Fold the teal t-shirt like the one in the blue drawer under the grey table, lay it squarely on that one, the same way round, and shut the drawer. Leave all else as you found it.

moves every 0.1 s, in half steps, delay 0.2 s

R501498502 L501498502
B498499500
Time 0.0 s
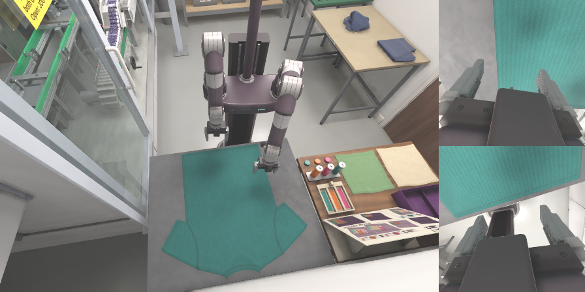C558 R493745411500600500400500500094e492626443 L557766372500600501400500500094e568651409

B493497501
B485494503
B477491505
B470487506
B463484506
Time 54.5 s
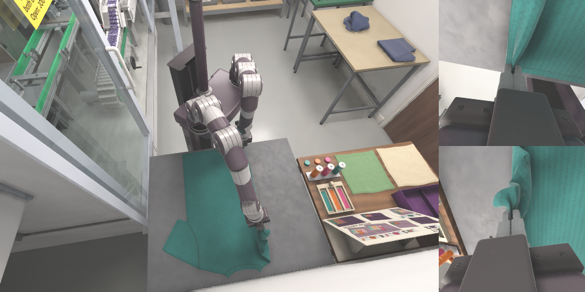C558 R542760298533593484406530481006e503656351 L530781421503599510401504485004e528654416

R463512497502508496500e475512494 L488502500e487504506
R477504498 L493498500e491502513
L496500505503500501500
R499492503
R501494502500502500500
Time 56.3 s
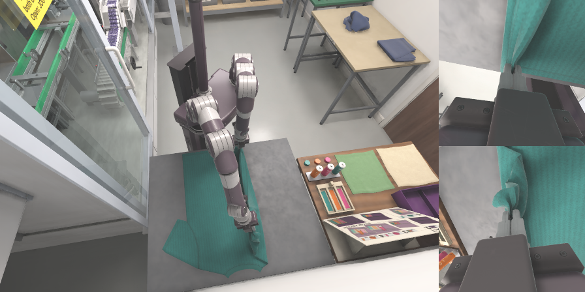C558 R532763296535592484407534489006e497658350 L528782420504599512401506486004e525655417

R463518497503510493500 L487504501504500500500
R466522498503510493500 L489506502
R470524498501510494500 L490508504503500501500
R471526499501508494500 L490508504503500501500
R470526498501508494500 L492506503503500501500
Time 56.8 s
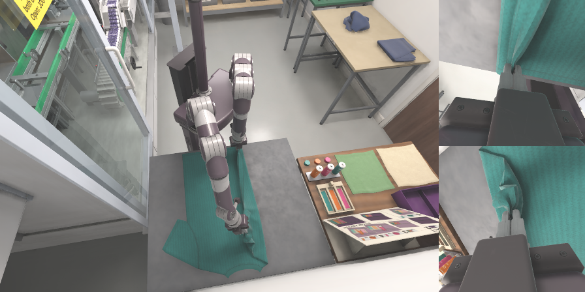C558 R523770295539590484408540498006e491664348 L524784420505599514401507486004e522657416

R473528498501508494500 L491506501502500499500
R474530500501510494500 L491508501502500499500
R476530499501510494500 L492510503502500499500
R476532499501508494500 L493510504
R477534501501508494500 L494508502502500499500
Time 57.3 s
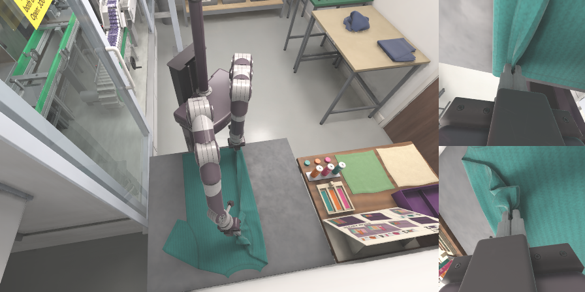C558 R516778294543588482411545507006e486671346 L522786420506598517401508486004e520660415

R478532500501510494500 L494508502
R481532500501510494500 L493510504
R483530499501508494500 L494510506502500499500
R489518502 L499506506
R497504502499502498500
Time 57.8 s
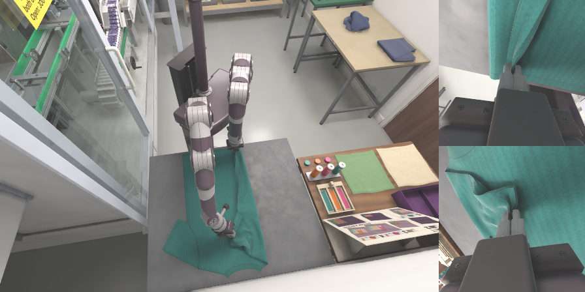C558 R511788293546586480414549514006e481681345 L520789420506598518401509486004e518663415

R499498503
hold
hold
hold
R494498502
R490500499
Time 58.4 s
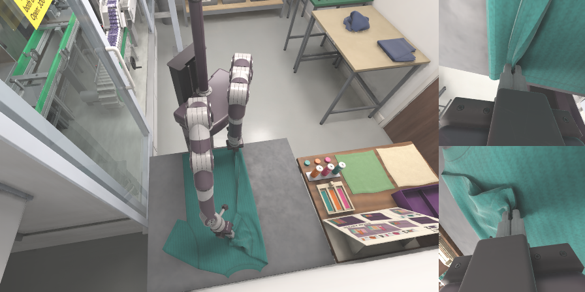C558 R510789293547586480415550515006e481682345 L521789420506598518401509486004e518663414

hold
R497498502
hold
hold
hold
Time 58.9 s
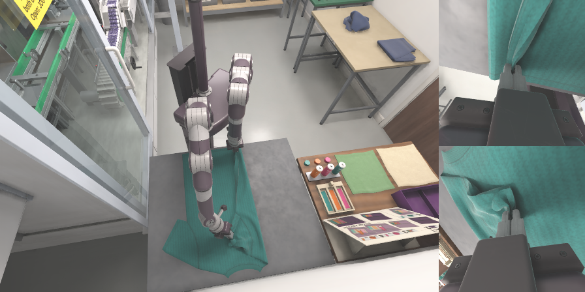C558 R509789293547586480415550515006e480683345 L521789420506598518401509486004e518663414

hold
hold
L499500506
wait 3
R489496505500500500523 L499498503500500500523
R479494504
hold
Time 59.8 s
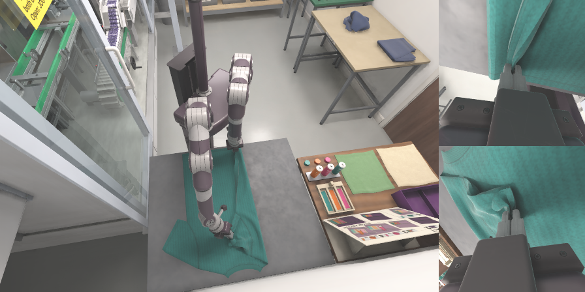C558 R508789293547586480414550515026e479682345 L520789420506598519401509486013e518663414

R495496503
R499498503
hold
hold
hold
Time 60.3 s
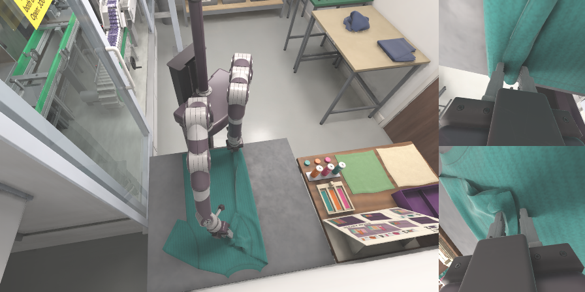C558 R506789293547586480415550515029e478682345 L520789420506598519401509486027e518663414

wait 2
R499496503501502502500
R498498504503502512500
R497500502504502526500
R497500502506504532500
R497498502509504532500
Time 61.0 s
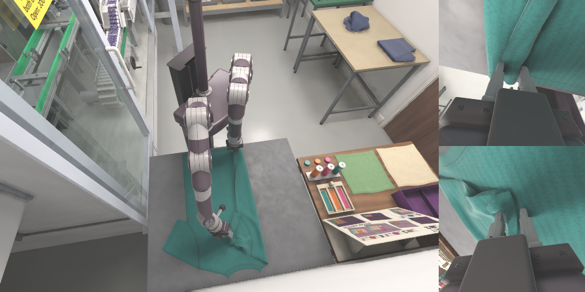C558 R505789293538591481411541517029e481680344 L520789420507598519401509486027e518663414

R497498502509504532500
R497500502507502533500
R498504504506502532500
R497506502506504532500
R495506503507504529500
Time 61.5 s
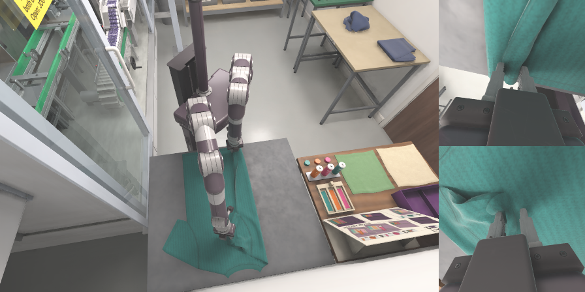C558 R505790293510599487403513522029e492675339 L520789420506598519401509486027e517663414

R490506504504504526500
R483504506502502515500
R477498508
R471498511
R470500509
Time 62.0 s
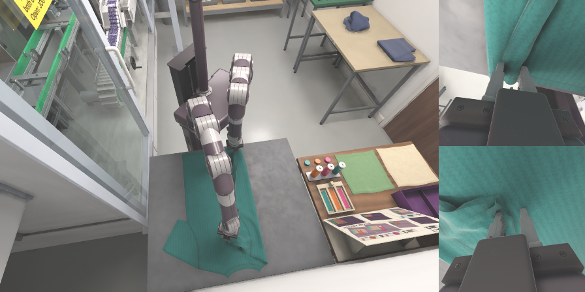C558 R502791294493599491403495524029e496678339 L520789420506598519401509486027e517663414

R472500508
R473498510499500503497
R473498510499500503509
R473500510
R472500508
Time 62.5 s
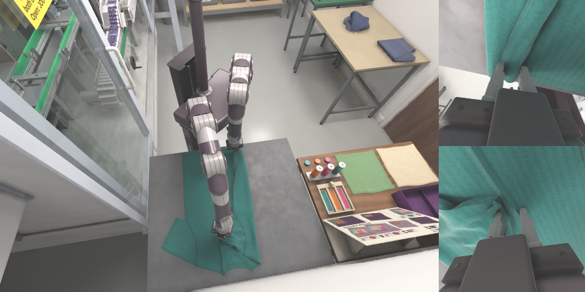C558 R494791295492599491403495524029e492676339 L520789420506598519401509486027e517663414

R472498508
R472498508500500500500
R473500510
R483500506
hold
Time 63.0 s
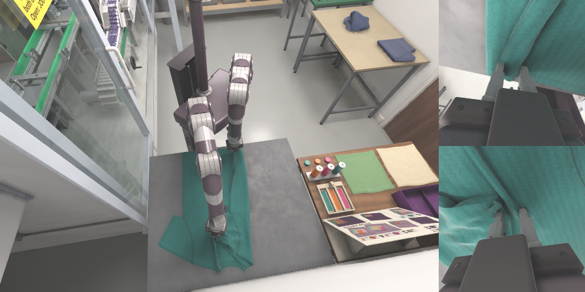C558 R487791297493599491403495524028e487674338 L520789420506598519401509486027e517663414

hold
hold
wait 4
R499464503 L502482503
R500428504 L505466504
R508414516502496499500 L508468505
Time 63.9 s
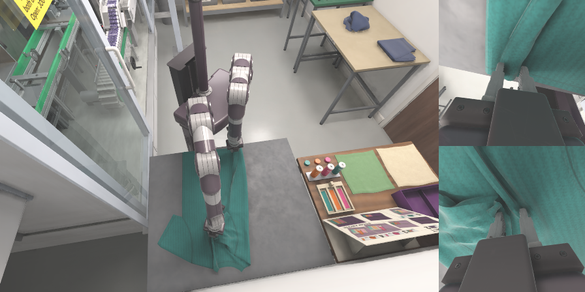C558 R486791297492599491403495524028e487672339 L520789420506598519401509486027e518662415

R518420531503490498500 L509480504
R525422539503488498500 L508486502
R524424542504486500500 L509486499
R524424542504486500500 L509486499
R525424543506486498500 L508488502
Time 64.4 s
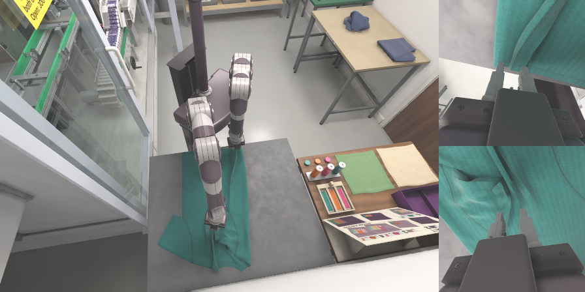C558 R490770304494599492402496517028e488652346 L522783420506598519401509486027e520656416

R522424543505488497500 L507488503
R522424543505488497500 L507486500
R525424543506486498500 L507486500
R525424543506486498500 L508488502
R525422543505486497500 L510488501
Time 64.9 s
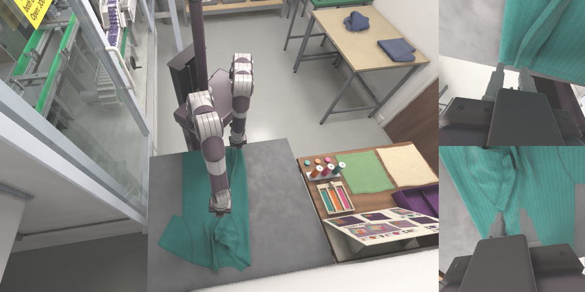C558 R496750314496600495400497505028e490634358 L525779420506598519401509486027e522653417

R524424542505488497500 L507488500
R524424542504488500500 L507488503
R523424544504486500500 L507488503
R525424543505486497500
R523430540505488497500
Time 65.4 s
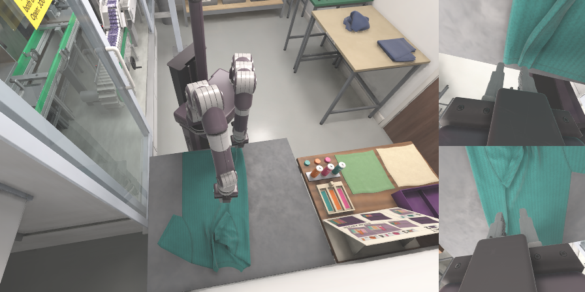C558 R503730325498600498400498492028e489621373 L527776420506598519401509486027e524651419

R514456526503492498500 L501498502
hold
hold
hold
R499496503
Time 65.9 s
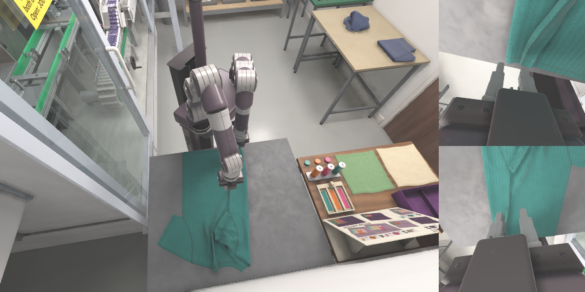C558 R507719332500600500401500485028e488616380 L527776419506598519401509486027e524650419

hold
L500498504497500499500
L502498499
L506496494496500498500
L509494487493500497500
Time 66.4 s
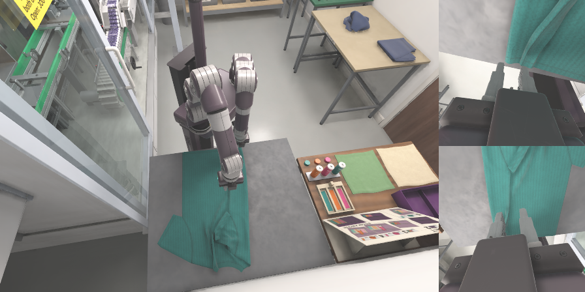C558 R506719332500600500401500485028e488616380 L528776420507598518401509486027e525650419

L511490484489502498500
L514488477487502499500
L513484473487500499500
L512482466483500499500
L511478465481500500500
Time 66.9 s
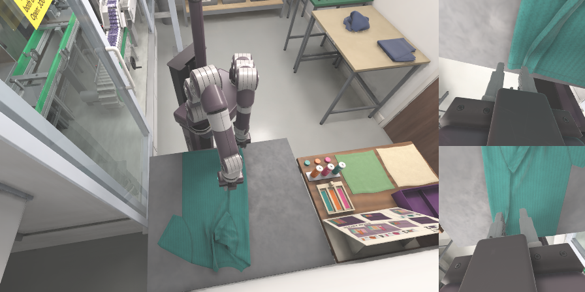C558 R507719331500600500401500485028e488616380 L531774414508599510401510486027e526647420

L508474464481500503500
L505472466483500506500
L500472469484500508500
L498470475485502510500
L495468482488502510500
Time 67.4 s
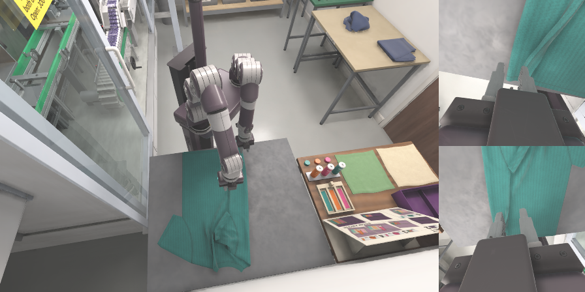C558 R507719331500600500401500485028e488616380 L533768404505600494401504485027e530641424

L494468490491502513500
L494470502496502512500
Re502498496 L498470508502502511500e512478523
L502472515505500508500e513482527
L507478526510500505500e512484526
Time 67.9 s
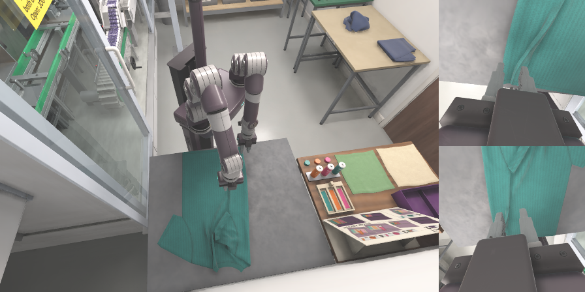C558 R507719331500600500401500485028e488615379 L532759401495599486401493487027e534634428

R499494503500500500500 L515470531513500501500e511476521
L520476532511500498500e512480519
L521482529510500496500e510486515
L524484527510500494500e509488514
L527486523509500492500e506488513
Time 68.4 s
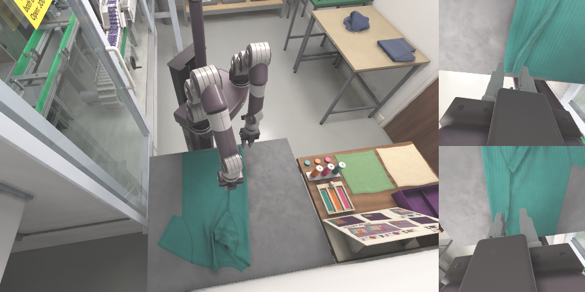C558 R506719332500600501401500485028e488616380 L535753406492599493401491486027e536629434

L523488521507498493500e504490510
L521488518505498492500e503492508
L517490513503500493500e502494506
L511494510502500496500e500496504
L506496506e499500503
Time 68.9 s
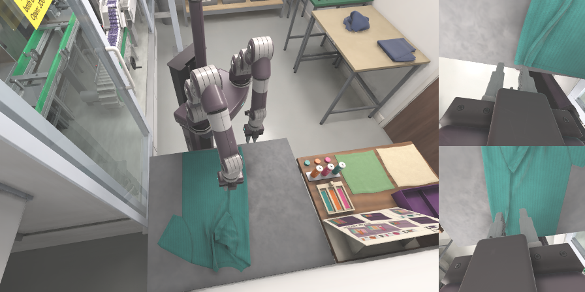C558 R507719332500600501401500485028e488616380 L541749411498600499401498485027e538627437

L502498503502500499500e500500500
Le499500498
hold
hold
R509530480494498499500
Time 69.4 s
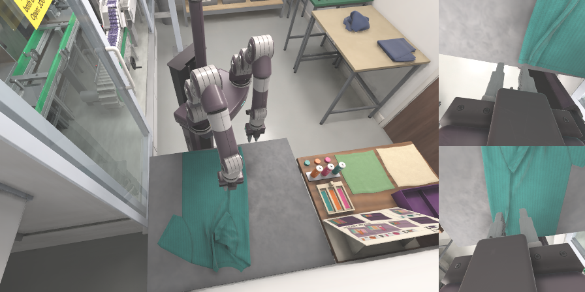C558 R507719332500600501401500485028e488616380 L542749412500600500401500485027e538627437

R516562459490498499500
R518574450490498499500
R520574449489498498500
R518572450488496496500
R518574453486496497500
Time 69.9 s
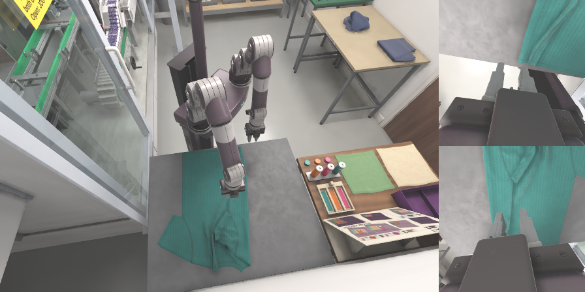C558 R510732323500600495401499484028e493625368 L542749412500600500401500485027e538627437

R518572450486498497500
R520574449486498497500
R518572450486496497500
R518572450488496496500
R518572450489498498500
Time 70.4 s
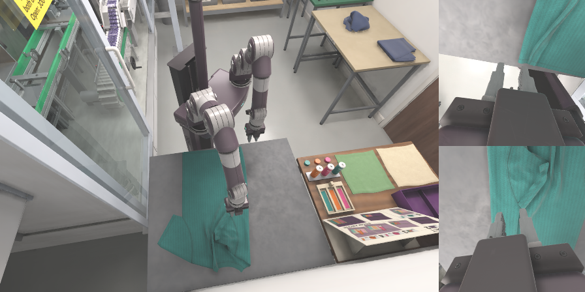C558 R515752308503599485402500481028e499642355 L542749412500600500401500485027e538627437

R517572452487498499500
R519572452486496497500
R520572449486496497500
R518572450486498497500
R516566454488498496500
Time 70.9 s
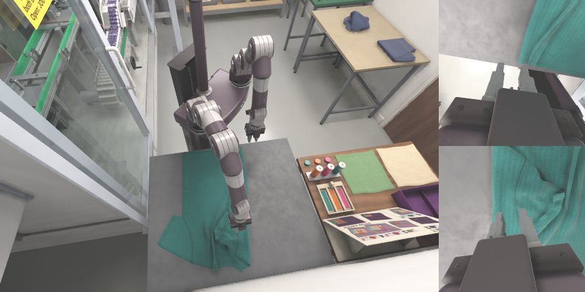C558 R520773294505597476403500478028e503662345 L542749412500600500401500485027e538626437

R511540472492498498500
hold
R501498502
hold
R499500503
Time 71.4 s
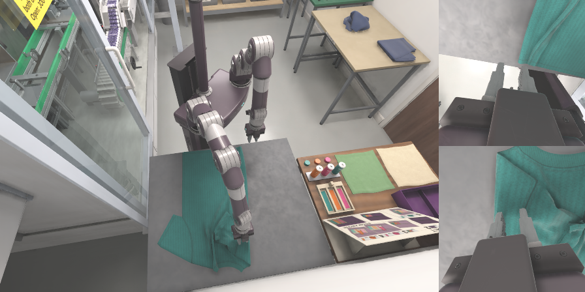C558 R523784286507595470403500476028e504674343 L542749412500600500401500485027e538626437

R499506498499500498500
R500512496
R500516496
R498516497
R500514496
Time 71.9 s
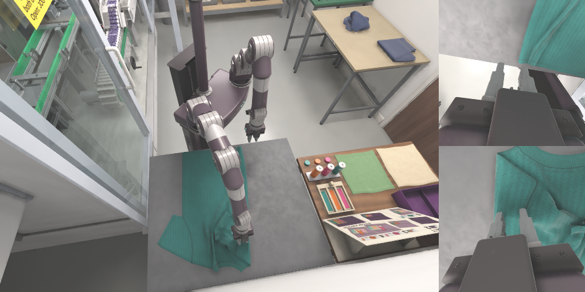C558 R523786285507595470403500476028e504677342 L542749412500600500401500485027e538627437

R500514496
R499508498
hold
hold
hold
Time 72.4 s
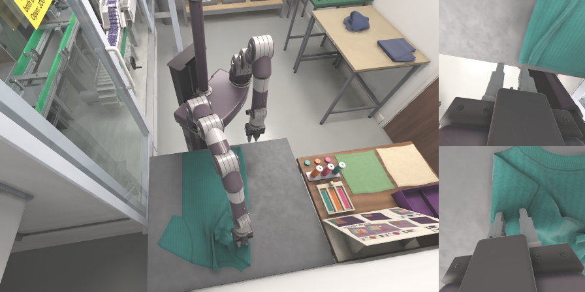C558 R523790284507595470403500476028e504680342 L542749412500600500401500485027e538627437

hold
R501498502
R500500500
hold
R499500503
R499500503
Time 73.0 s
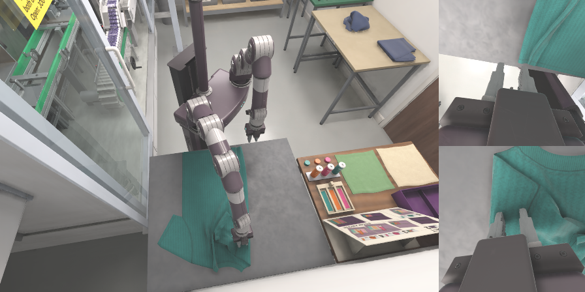C558 R523791284507595470403500476028e504681342 L542749412500600500401500485027e538627437

hold
hold
R501498502
R510500501499498498500
R520500502499496498500
R524500501500496500500
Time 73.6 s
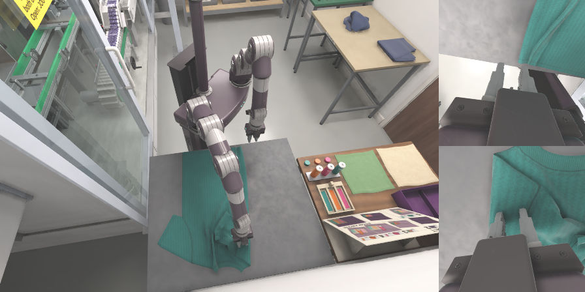C558 R524791283508595470403501475028e504682342 L542749412500600500401500485027e538627437

R524500501500496500500
R522500500500494500500
R522498500
R524498501500496500500
R524498501500494500500
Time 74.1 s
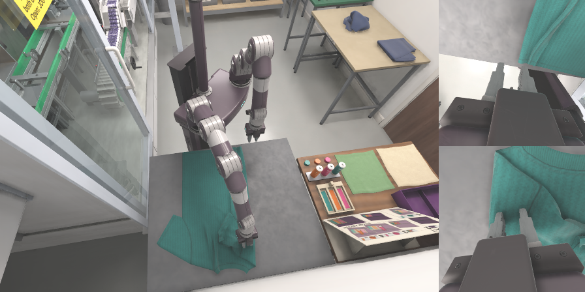C558 R531791283509595470404500472028e507684342 L542749412500600500401500485027e538627437

R522498500
R522498500497496499500
R523498502497494499500
R524496501500494500500
R523498499500496500500
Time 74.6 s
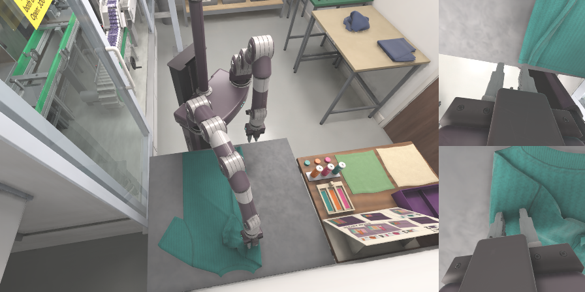C558 R537791282510595470406500467028e510686343 L542749412500600500401500485027e538627437

R523498499500496500500
R523496502499496498500
R521498503499496498500
hold
hold
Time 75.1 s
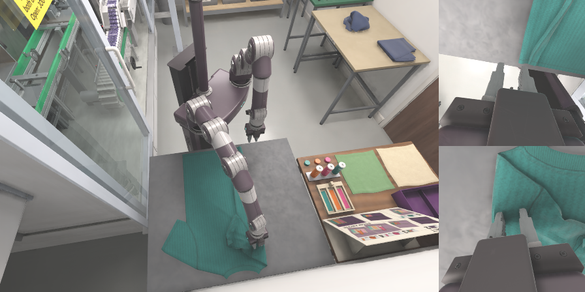C558 R542791282512595471407500464028e512689345 L542749412500600500401500485027e538627437

R501496502
R501498502500500500500
L498502504500500500478
L488530503
L474560500500500504500
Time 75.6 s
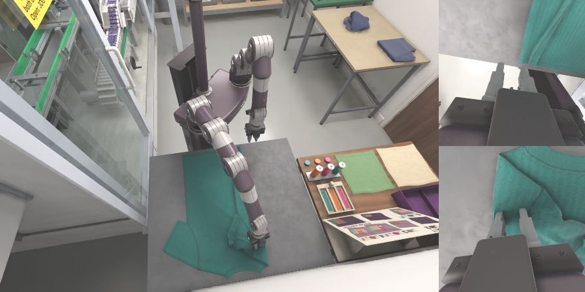C558 R543791282511595471407500463028e513690345 L542749412500600500401500485010e538627437

R498498501 L468574499502500506500
L467580500502500506500
L466578498500500507500
L467576500500500507500
L467576500502500506500
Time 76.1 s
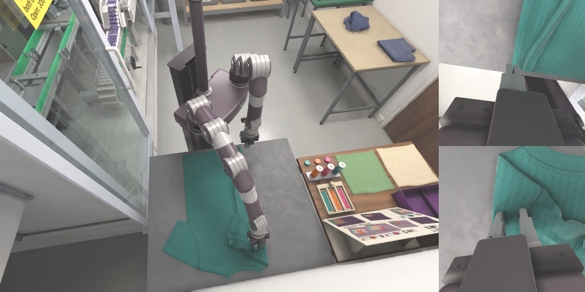C558 R543791282512595471407500463028e513690345 L534769411495600503401495485001e536643423

L468574499502500506500
L480546498
L493514500
hold
L498498501498500501500
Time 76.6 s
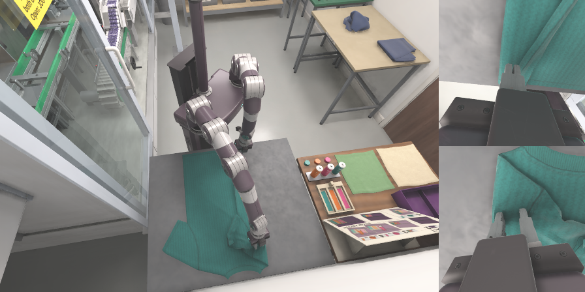C558 R543791282512595471407500463028e513690345 L528784411492600504402492484001e533657418

hold
hold
L499508503498500501500
L499518503
L499522503499500503500
